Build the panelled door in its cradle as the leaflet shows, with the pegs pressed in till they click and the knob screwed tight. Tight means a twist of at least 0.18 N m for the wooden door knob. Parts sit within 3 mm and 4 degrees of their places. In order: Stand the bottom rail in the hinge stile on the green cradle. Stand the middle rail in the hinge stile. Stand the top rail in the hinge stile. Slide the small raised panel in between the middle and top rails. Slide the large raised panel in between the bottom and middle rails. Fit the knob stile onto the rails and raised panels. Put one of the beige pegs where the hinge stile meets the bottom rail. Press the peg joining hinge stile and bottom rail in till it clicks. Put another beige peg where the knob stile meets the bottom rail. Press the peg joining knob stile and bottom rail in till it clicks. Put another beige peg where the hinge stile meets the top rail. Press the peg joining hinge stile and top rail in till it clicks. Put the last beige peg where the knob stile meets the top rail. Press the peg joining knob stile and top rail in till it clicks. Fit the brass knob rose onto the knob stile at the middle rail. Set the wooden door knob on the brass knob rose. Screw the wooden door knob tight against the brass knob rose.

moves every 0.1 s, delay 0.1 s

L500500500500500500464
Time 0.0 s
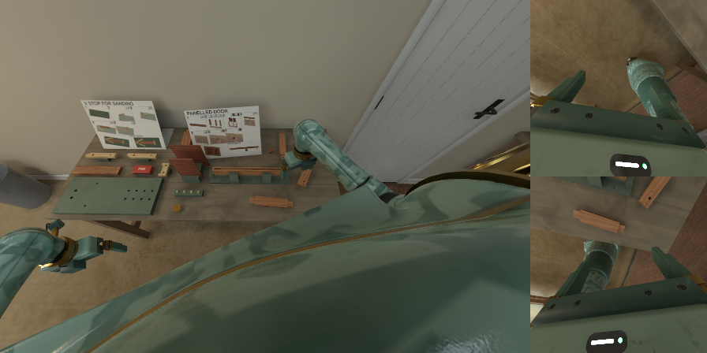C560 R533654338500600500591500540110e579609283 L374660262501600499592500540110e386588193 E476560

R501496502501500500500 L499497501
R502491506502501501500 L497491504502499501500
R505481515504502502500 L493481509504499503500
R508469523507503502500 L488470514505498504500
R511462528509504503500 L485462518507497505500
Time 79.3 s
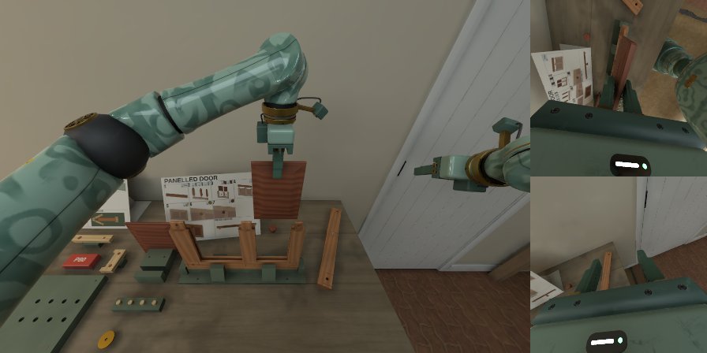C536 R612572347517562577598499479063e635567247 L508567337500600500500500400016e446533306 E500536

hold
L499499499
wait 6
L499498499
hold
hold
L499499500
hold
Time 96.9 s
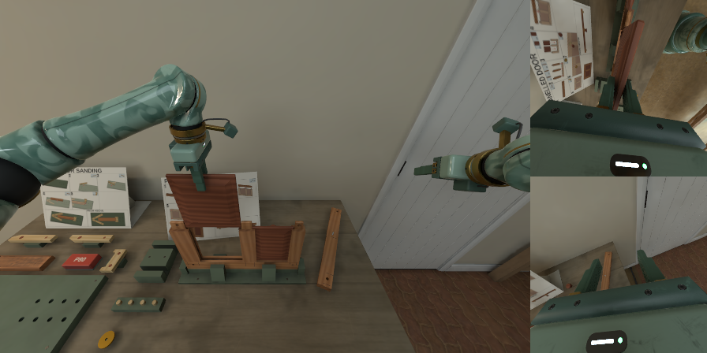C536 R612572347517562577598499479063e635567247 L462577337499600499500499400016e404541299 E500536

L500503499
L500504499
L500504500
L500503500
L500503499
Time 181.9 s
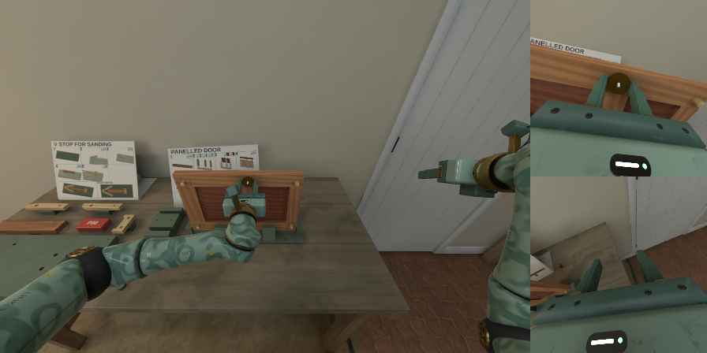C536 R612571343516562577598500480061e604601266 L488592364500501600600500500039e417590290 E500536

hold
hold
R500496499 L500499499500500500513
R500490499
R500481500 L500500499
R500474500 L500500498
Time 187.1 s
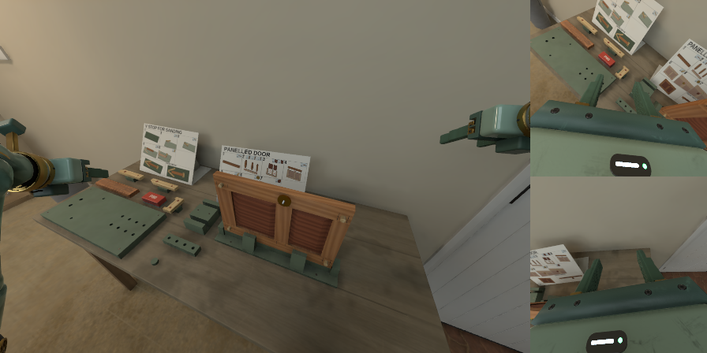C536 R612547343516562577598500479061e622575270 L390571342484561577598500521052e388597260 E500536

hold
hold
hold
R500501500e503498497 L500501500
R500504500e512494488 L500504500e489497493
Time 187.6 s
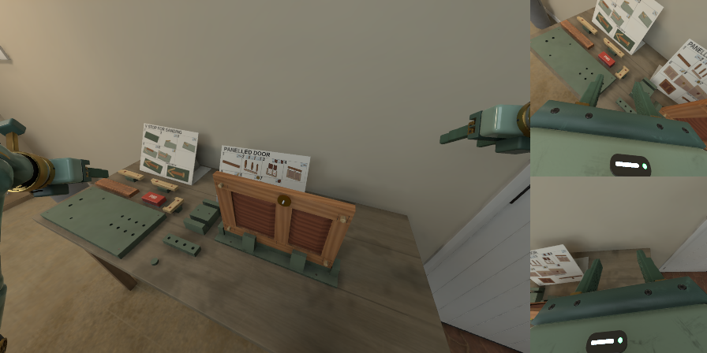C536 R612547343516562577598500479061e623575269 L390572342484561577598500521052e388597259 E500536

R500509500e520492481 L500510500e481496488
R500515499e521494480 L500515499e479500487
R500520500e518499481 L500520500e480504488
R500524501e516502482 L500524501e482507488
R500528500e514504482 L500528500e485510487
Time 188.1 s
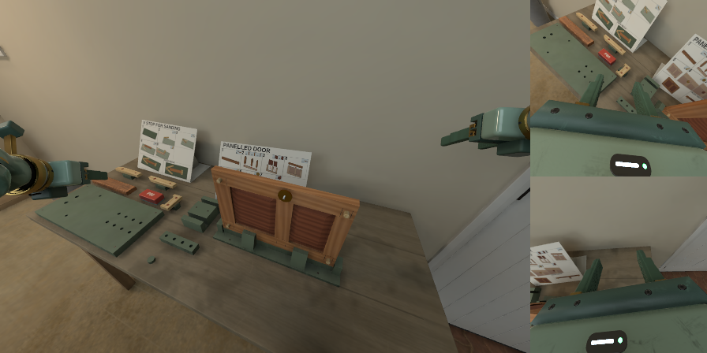C536 R612548341517562577598500479061e632565257 L390573340483561577598500521052e379589251 E500536

R500527499e511507485 L500527499e487511490
R500523499e508509491 L500523500e489510494
R500523500e506509492 L500523500e490510495
R500523501e506509493 L500523500499500500500e491511495
R500520500e504509495 L500521500e492511497
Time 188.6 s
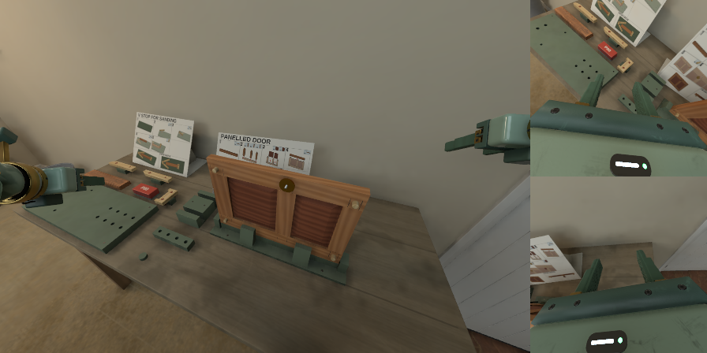C536 R612549338516562577598500479061e636557248 L390574337483561577598500521052e374583243 E500536

R500520499e504510495 L501521500e493511496
R500520499e504508494 L500520500e494511496
R500519500499500500500e503508494 L500519499e494512496
R500520500e503506494 L500519499e495512497
R500519500e503506492 L500519500e495513497
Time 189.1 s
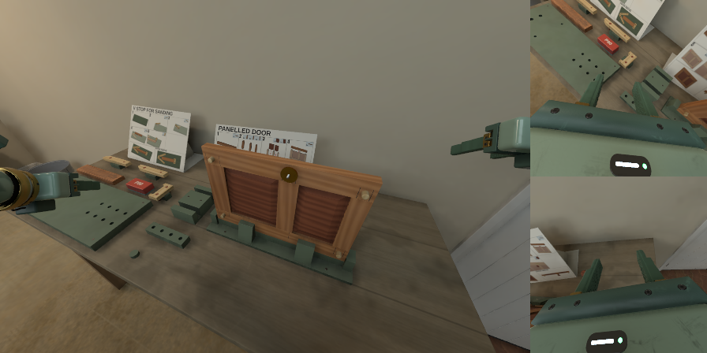C536 R612549334516563576598500479061e638551241 L390574333483562577598500521052e370578237 E500536

R501519499e503503490 L500519500e496513498
R501517499e502502490 L500518500e496513498
R500517499e501499489 L500518500e497514499
R500517500e500497489 L500517500e497515499
R499519500e499495488 L500519499e498517499
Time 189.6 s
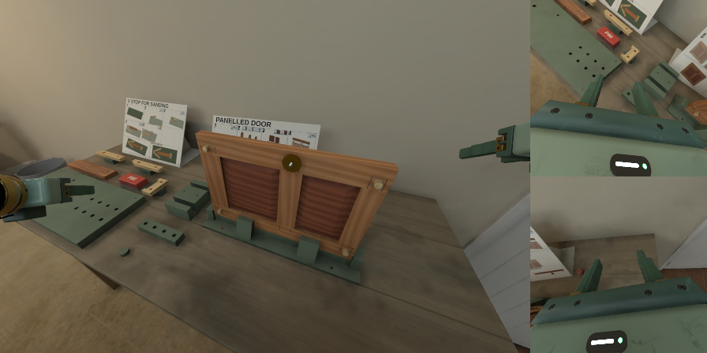C536 R612549329516563576598500479061e640542232 L390574328483562577598500521052e368575232 E500536

R499519499e497494487 L501519499e498518499
R500517499501500500500e495494486 L501518499e498517499
R501515498e494495487 L500516499e498516499
R500511498e493495489 L500511499501500500500e497513500
R500505498e493490491 L500505499e497507499
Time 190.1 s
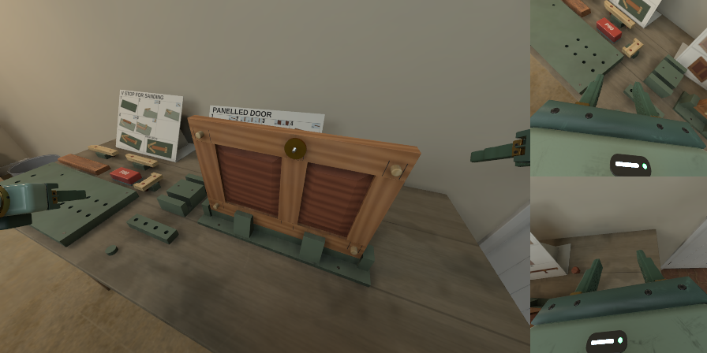C536 R612547323517562577598500479061e638528220 L390572323483562577598500521052e367573226 E500536

Re495490493 Le499501499
hold
hold
hold
hold
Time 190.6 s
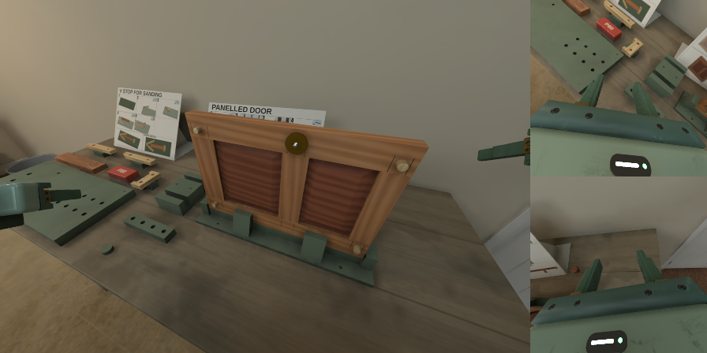C536 R612546322516562577598500479061e636523216 L390570321483561577598500521052e366572225 E500536

hold
R502502500500499499500
R506505503498498498500e503508503
R510509505496496497500e505516508
R512514508494493496500e507522511
R513520510493490494500e507527516
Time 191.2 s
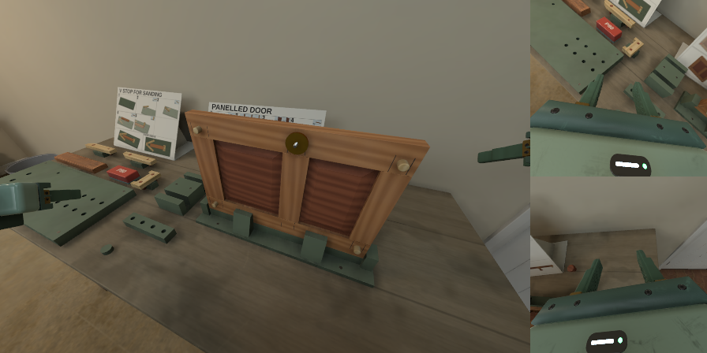C536 R614547323515564575598497483061e637526218 L390570321483561577598500521052e366572225 E500536

R512526513491487493500e507532520
R508532516489483492500e505535527
R502539520487478490500e502538534
R494543523486472489500e499538539
R483545525486467488500e493536545
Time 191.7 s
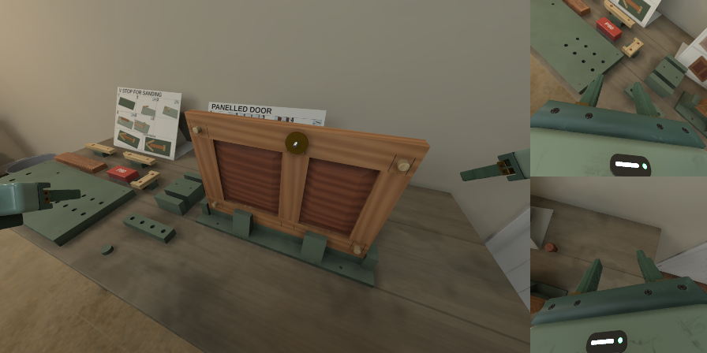C536 R619562331505575566598483513061e640543230 L390570321483561577598500521052e366572225 E500536

R472544527487461487500e487533551
R462543527488456486500e481530554
R454539526490452485500e476523555
R448533524492449485500e470515556
R444526521493446485500e465508555
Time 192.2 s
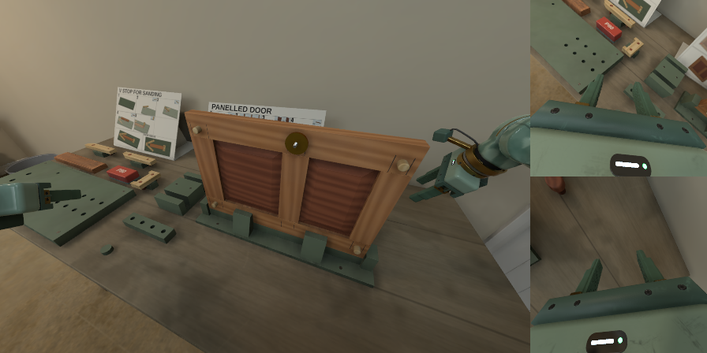C536 R601588346483591538548474584061e628561263 L390570321483561577598500521052e366571225 E500536

R443519518494445486500e461502552
R445513515496447486500e460497547
R448507513497449486500e458493542
R454502510497452487500e459489536
R460498507497457488500e462487529
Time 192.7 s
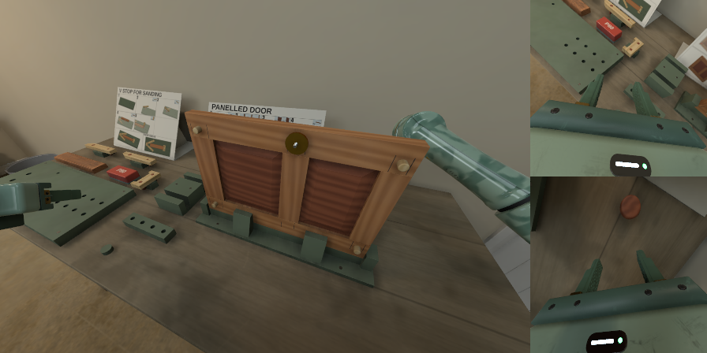C536 R574596354483598512459482590061e611560283 L390570321483561577598500521052e366572225 E500536

R466496505498462490500e466488523
R474495504498469492500e472489516
R480495503499475493500e477490512
R486495501499482495500
R492496500499489497500
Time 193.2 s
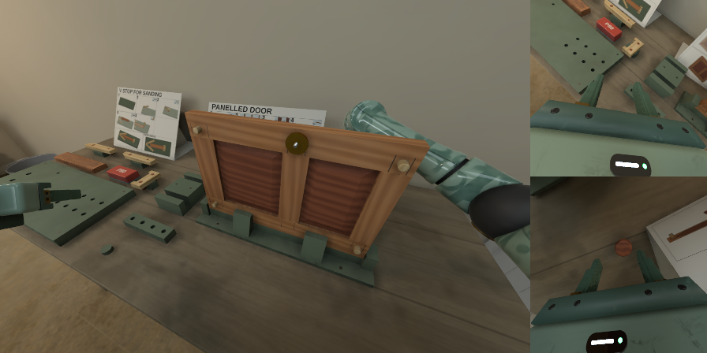C536 R557594358498600500410498543061e592553296 L390570321483561577598500521052e366572225 E500536

R497498500
hold
hold
R500505500501500500500
R500512501
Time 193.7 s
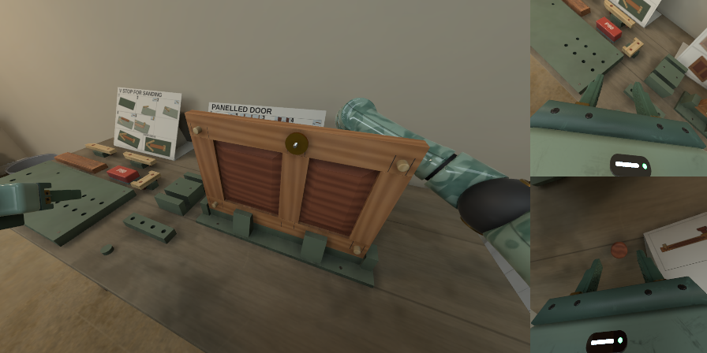C536 R556594358500600500407500537061e591553297 L390570321483561577598500521052e366572225 E500536

R500520501
R499524501
R499522500500501499500
R500517500
R500512500
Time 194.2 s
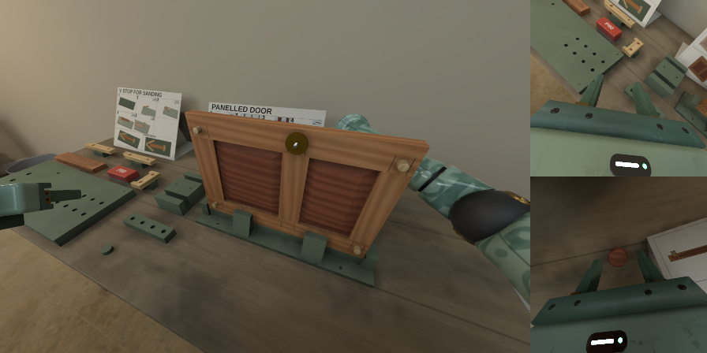C536 R555604358500600500407500537061e590559296 L390570321483561577598500521052e366572225 E500536

R500508500
R500504499
R500501499501500500462
R501501500
hold
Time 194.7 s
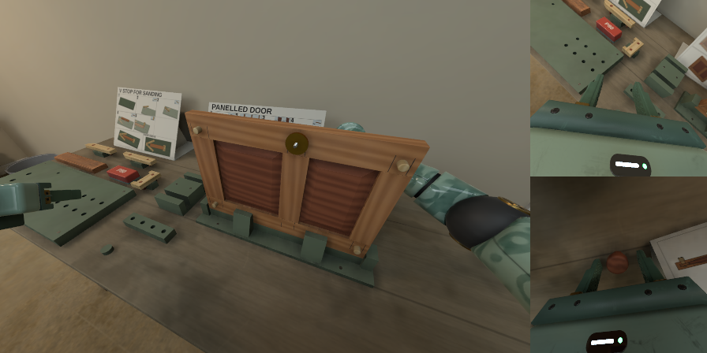C536 R555608358501600501407501537056e590561296 L390570321483561577598500521052e367572225 E500536

hold
R500501499
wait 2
R500496499
R500490499
R500480500
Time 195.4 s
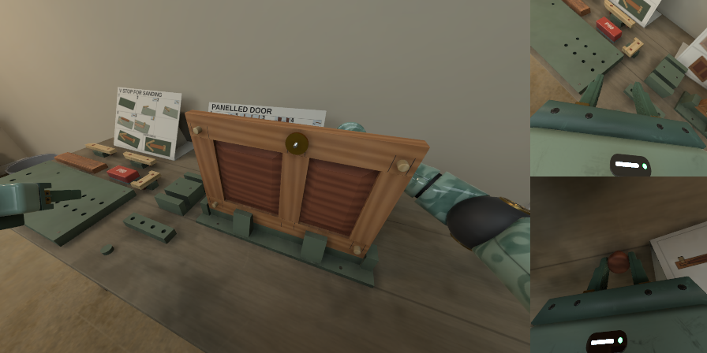C536 R555606358501600501407500537034e590560296 L390571321483561577598500521052e366572225 E500536

R500471500
R500462499
R500456499
R500457499
R500462499
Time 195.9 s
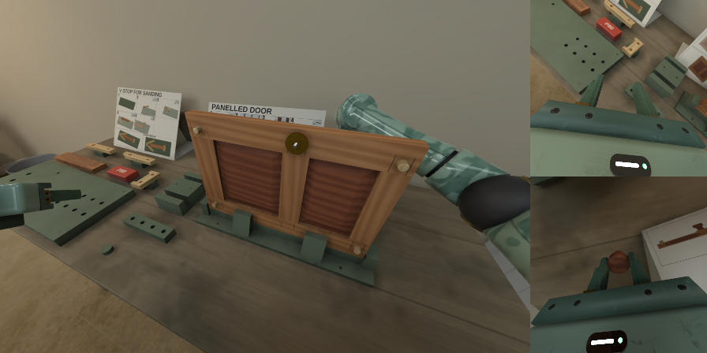C536 R555587358501600501407500537034e590549297 L390570321483561577598500521052e366572225 E500536

R500471500
R501481500
R500491500
R500497499
hold
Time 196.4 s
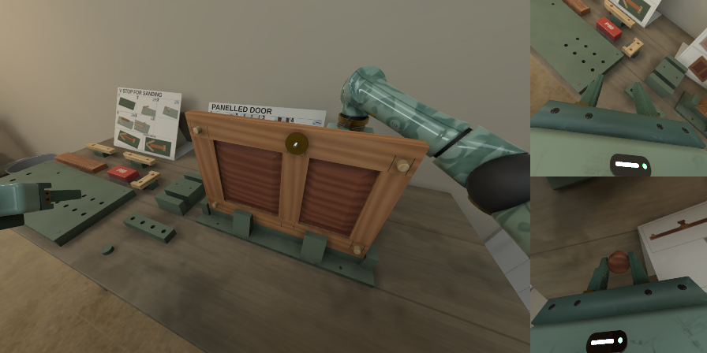C536 R555578359501600501407500537034e589543298 L390570321483561577598500521052e366572225 E500536

hold
B499500499
B493501491
B481504476
B467507460
B455510446
